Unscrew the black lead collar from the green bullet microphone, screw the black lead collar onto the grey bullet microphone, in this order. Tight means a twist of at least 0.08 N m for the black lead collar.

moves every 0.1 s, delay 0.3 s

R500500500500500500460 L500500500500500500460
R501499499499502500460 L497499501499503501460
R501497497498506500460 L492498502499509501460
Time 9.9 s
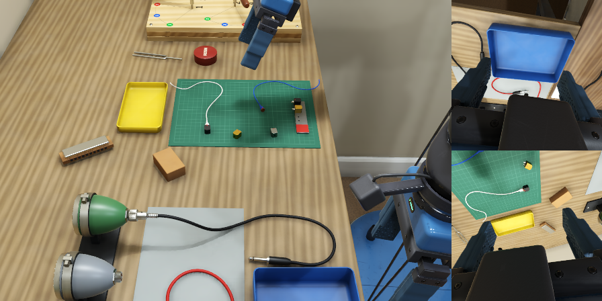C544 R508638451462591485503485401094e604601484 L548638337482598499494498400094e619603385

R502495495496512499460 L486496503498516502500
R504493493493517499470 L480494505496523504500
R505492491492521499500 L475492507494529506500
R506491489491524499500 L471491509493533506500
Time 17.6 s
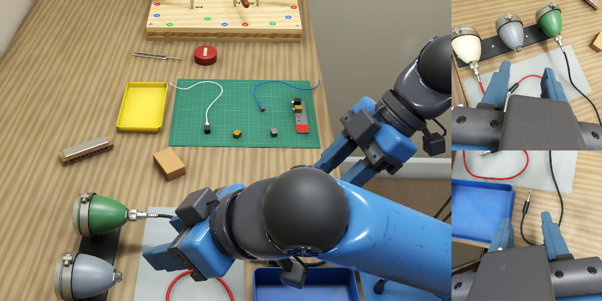C544 R533645375439577480469500595040e612641441 L480636343439571536551500586044e585633335

R500517500e499520499 L500517500e499519500
R500513500e498519497 L500513500e497519500
R500507500e498513498 L500508500e498512500
hold
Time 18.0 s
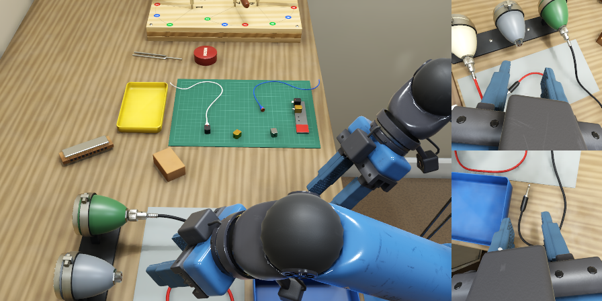C544 R534654375439577480469500595040e612650441 L480644343439571536551500586044e585642335

hold
hold
hold
hold
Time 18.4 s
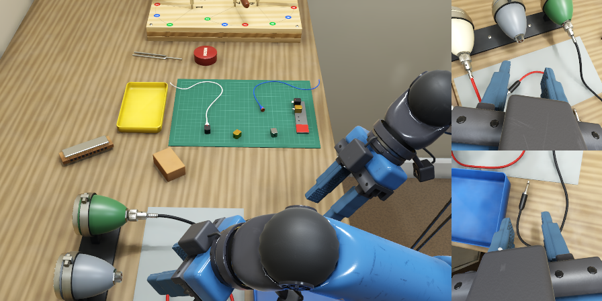C544 R533657375439577480469500595040e611653440 L480647343439571536551500586044e584645334

R494504498500504501490
R487507495500508503500
R480511492499512505500
R477515491499515506500
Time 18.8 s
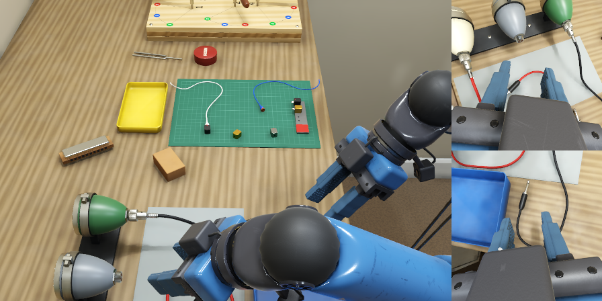C544 R533657375439577480470500595040e611653440 L480647343439571536551500586044e584645334

R477518491500516506500
R479521492499515506500
R484522493499511505500
R488522495500508504500
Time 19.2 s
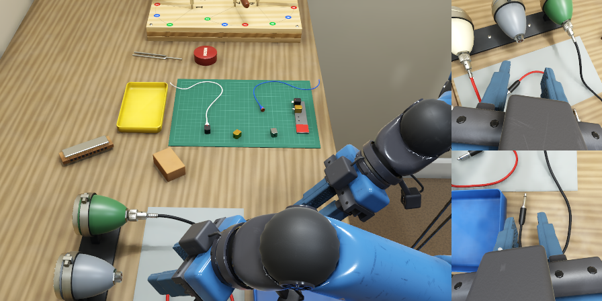C544 R524663371431572493489499599030e607652434 L480647343439571536551500586044e584645334

R493521497
R496518498
R498513500
R500509500
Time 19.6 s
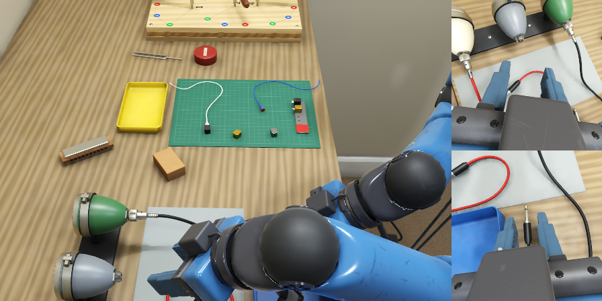C544 R517673368426567504505499600030e605651430 L480647343439571536551500586044e584645334

hold
hold
R500500500500500500470
hold
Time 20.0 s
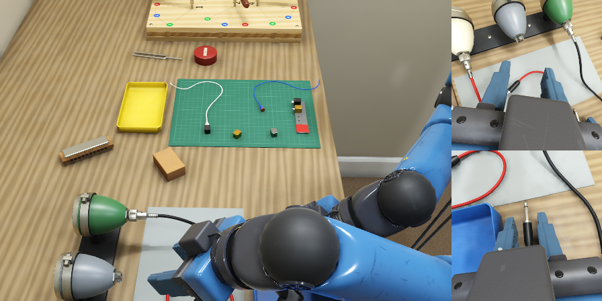C544 R517678368426567504505500600030e605651431 L480647343439571536551500586044e584645334

hold
hold
hold
hold
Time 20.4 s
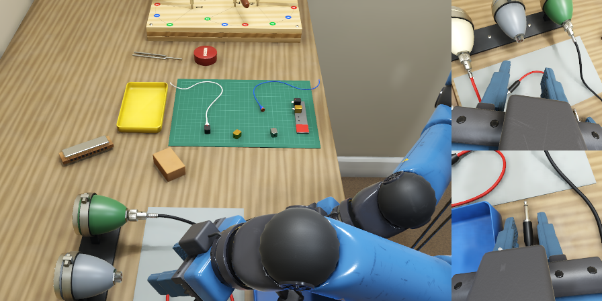C544 R517678368426567504505500600017e605651431 L480647343439571536551500586044e584645334

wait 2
R500496501500499500500 L499500504500498501492
R500492502500497500500 L498500509499496501500
R501488504499494500500 L496500514498494501500
R502484506499492500500 L495501518498493502500
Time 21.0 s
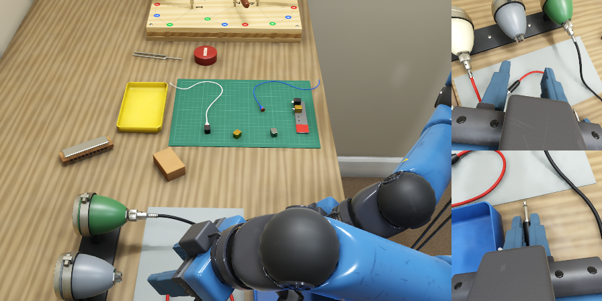C544 R517678368426567504505500600011e605651431 L480647344439571536550500586044e585645335

R504480511500489500500 L494502520497492503500
R505478515500487501500 L494502520497491503500
R508478520500485501500 L495502520498491502500
R511479525500484500500 L494503520498491502500
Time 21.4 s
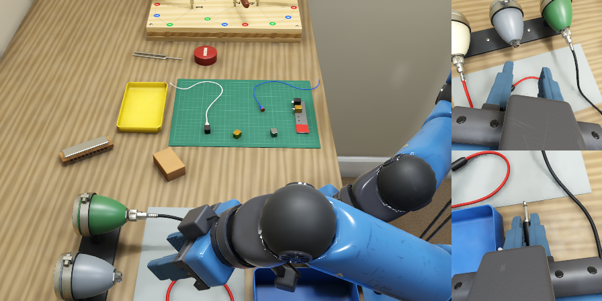C544 R517672370426567496494500600011e608652436 L478648350434570528542503591036e586646339

R513481529500483500500 L493503520497491503500
R514484530500482501500 L494503519497492503500
R516488531500482501500 L494504519498492502500
R518490531500482501500 L493504519498491502500
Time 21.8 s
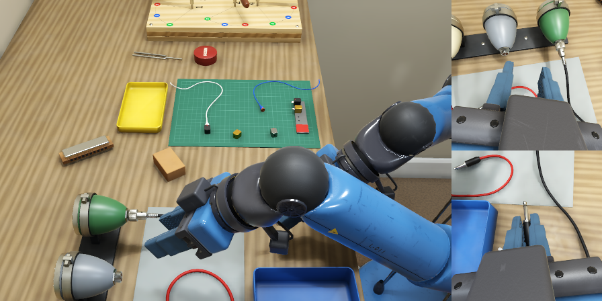C544 R521662380429567478471501596011e616654447 L475649359429569515528508596036e587646345

R519493531500482500500 L492505518497491503500
R521495531500483500500 L492507518497491503500
R522497530500482501500 L492508517498492502500
R524500529500482500500 L491509516498492502500
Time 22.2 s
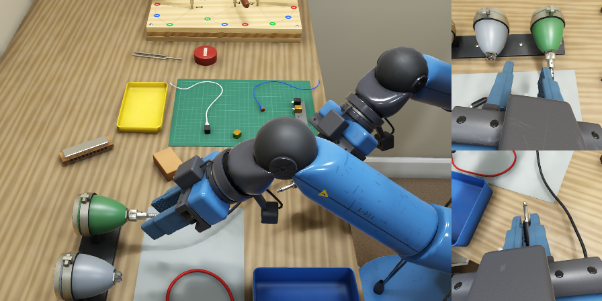C544 R529657394437566458445500584011e629653455 L472651368425566503515513598036e586645350

R526502528500482500500 L491512514
R527505527500482500500 L491513511498498501500
R528508523500483500500 L492514506492499501500
R528510518500485500500 L493515504484500500500
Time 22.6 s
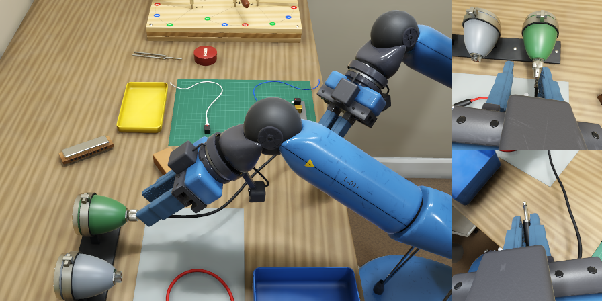C544 R539656408450565443425501566011e641651451 L468655375424564491503517599036e584643355

R525510512500487500500 L495513501473500500500
R520510508500489500500 L497510498465500501500
R515509504500492499500 L498506496461500501500
R511506501500495499500 L499503496460500501491
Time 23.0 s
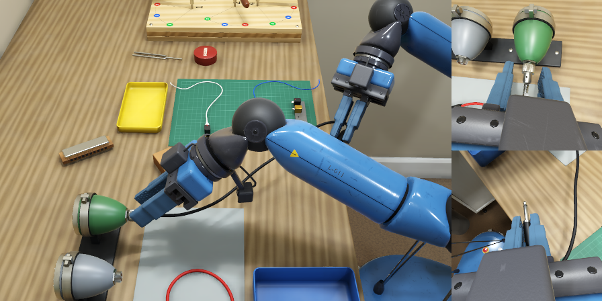C544 R551659417464564432411500546011e645649443 L464662377423561479501535594036e581641360

R506503500 L500499497460500501500
R502501500501499500500 L500497498462500501500
L500497499470500501500
L500498500480500501500
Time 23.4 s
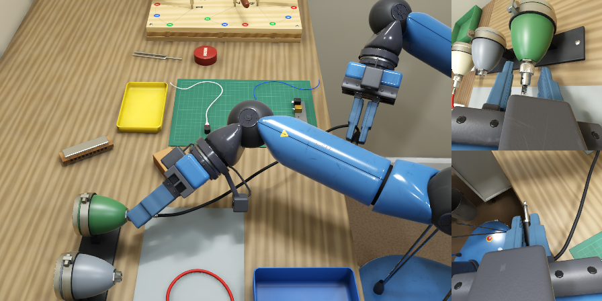C544 R557662419472564428407500536011e647649441 L463664376423538448501582558036e577637368

L501498500490500501500
L501499499
L500499499499500500500
hold
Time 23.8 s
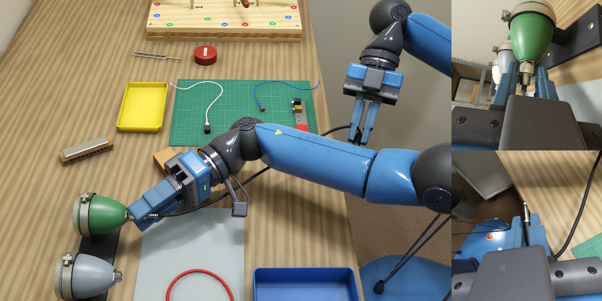C544 R557662419473564428406500535011e646649441 L463664376423514438500598521027e574633372

L500500500
hold
hold
hold
L500499501500500500481
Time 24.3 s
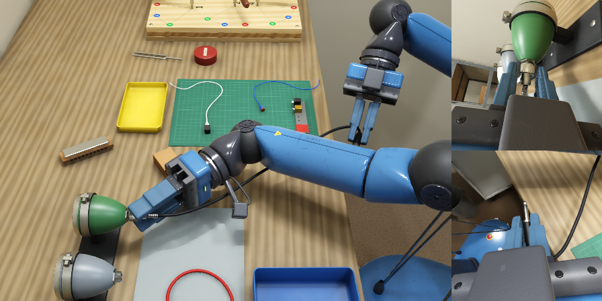C544 R557662419473564428406500535011e646649441 L463663376423513438500598520027e574633372

hold
hold
hold
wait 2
L501500500502500500500
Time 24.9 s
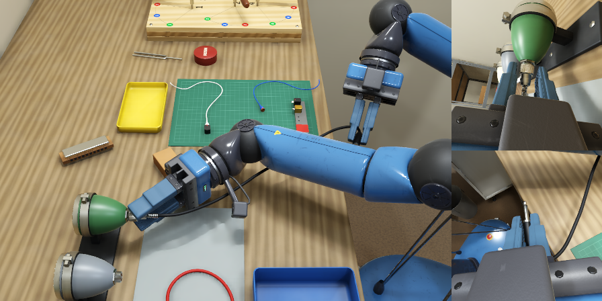C544 R557662419473564428406500535011e646649441 L463663376423513438500598520020e574633372

L501501500512501500500
L501502500524500499500
L501503500537500499500
L501503501546500499500
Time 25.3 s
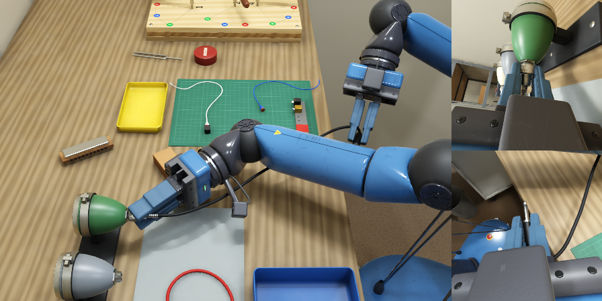C544 R557662419473564428406500535011e646649441 L463663376423515438500597523018e575634371

L501503501549500499500
L501503502549499499500
L501503503549499498500
L501503503550499498500
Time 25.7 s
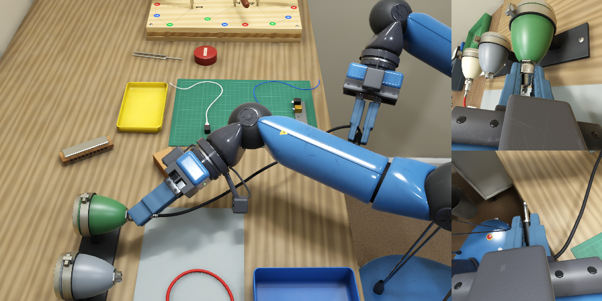C544 R557662419473564428406500535011e646649441 L463664376423548459502567574018e580640362

L501502504550499498500
L501501504549499498500
L501501504547499498500
L501500504546500498500
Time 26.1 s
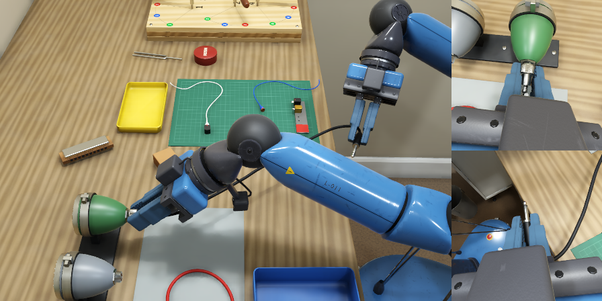C544 R557662419473564428406500535011e646649441 L463664378423564505503496600018e584644352

L501500504542500498500
L501499504538500497500
L501499504536500497500
L501499503532500498500
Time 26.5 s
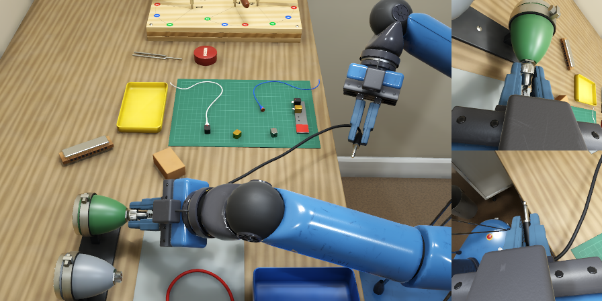C544 R557662418473564428406499535011e646649441 L463664379424545547503431572018e587646344

L501499503526500498510
L501499503514500498509
hold
hold
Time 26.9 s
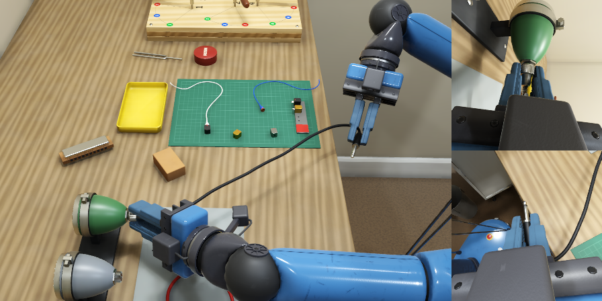C544 R557662419473564428406500535011e646649441 L463663379424517563502404527018e587646341

hold
hold
hold
hold
L500501501497500500500
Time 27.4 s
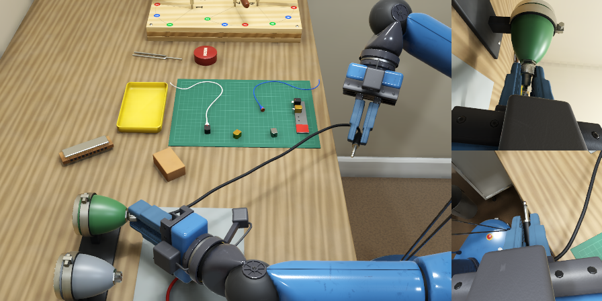C544 R557662419473564428406500535011e646649441 L463663379424513564501402520018e587646341

L500502500487500500500
L500502500476500500500
L500502500469500501500
L500502499465500501500
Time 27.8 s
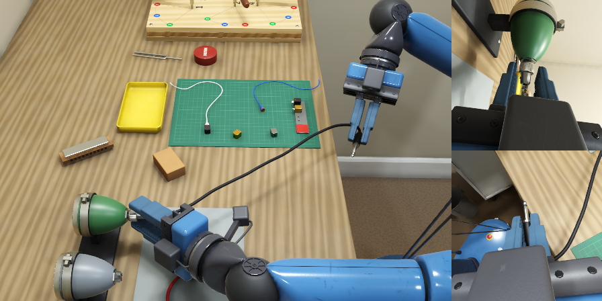C544 R557662419473564428406500535011e646649441 L463663380424516564500403524027e588647342

L500502498461500501500
L499502497458500501500
L499501496455500501500
L500501496452499501500
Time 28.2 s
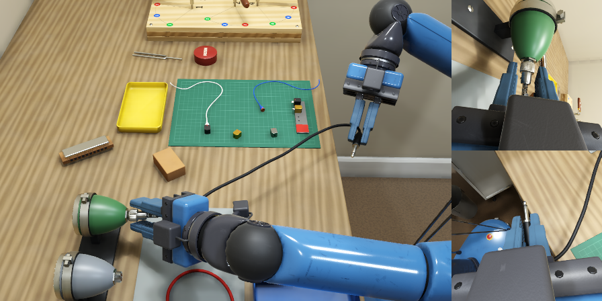C544 R557662419473564428406500535011e646649441 L463664379424543549501426567027e587646345

L500500496450499502500
L500500496449500501500
L500499496449500501500
L500499497449500501500
